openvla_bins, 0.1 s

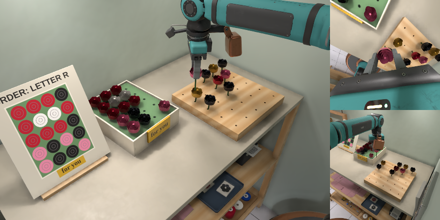R 103 -130 973, 2 78 63, -4 -63 78, 40. Camera 1515, 1 -78 -63

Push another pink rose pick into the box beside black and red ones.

109 130 125 128 128 128 85
